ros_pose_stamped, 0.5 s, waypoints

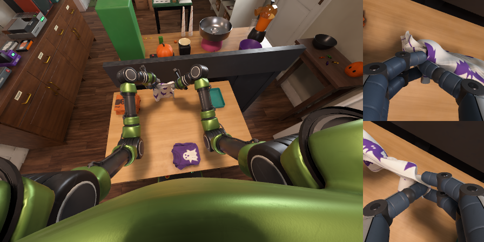R 669 -60 246, 65 21 -73, 50 -84 20, 0, tips 0 -4 142, 12 6 145, -12 5 145. L 677 87 247, 42 -12 -90, 13 -97 19, 0, tips 0 4 141, 12 -5 144, -12 -7 145. Base. Camera 97 -9 862, 43 -6 -90, -15 -99 0
right_pose: {position: {x: 0.6687, y: -0.0602, z: 0.2459}, orientation: {x: -0.886, y: -0.282, z: -0.367, w: 0.003}}
right_gripper: {position: 0.0000}
right_thumb: {thumb_x: 0.0000, thumb_y: -0.0037, thumb_z: 0.1423}
right_index: {index_x: 0.0115, index_y: 0.0060, index_z: 0.1449}
right_middle: {middle_x: -0.0115, middle_y: 0.0051, middle_z: 0.1451}
left_pose: {position: {x: 0.6766, y: 0.0867, z: 0.2469}, orientation: {x: 0.971, y: 0.086, z: 0.211, w: 0.079}}
left_gripper: {position: 0.0000}
left_thumb: {thumb_x: 0.0000, thumb_y: 0.0036, thumb_z: 0.1410}
left_index: {index_x: 0.0115, index_y: -0.0051, index_z: 0.1436}
left_middle: {middle_x: -0.0115, middle_y: -0.0072, middle_z: 0.1446}
base: {forward: 0.0000, left: 0.0000, turn_left: 0.000}

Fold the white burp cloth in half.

right_pose: {position: {x: 0.6246, y: -0.0639, z: 0.1908}, orientation: {x: -0.846, y: -0.381, z: -0.367, w: -0.067}}
right_thumb: {thumb_x: 0.0000, thumb_y: 0.0030, thumb_z: 0.1390}
right_index: {index_x: 0.0115, index_y: 0.0001, index_z: 0.1425}
right_middle: {middle_x: -0.0115, middle_y: -0.0022, middle_z: 0.1419}
left_pose: {position: {x: 0.6350, y: 0.0876, z: 0.1926}, orientation: {x: 0.978, y: 0.069, z: 0.191, w: 0.055}}
left_thumb: {thumb_x: 0.0000, thumb_y: -0.0150, thumb_z: 0.1298}
left_index: {index_x: 0.0115, index_y: 0.0105, index_z: 0.1355}
left_middle: {middle_x: -0.0115, middle_y: 0.0107, middle_z: 0.1360}
base: {forward: 0.0001, left: 0.0000, turn_left: 0.000}
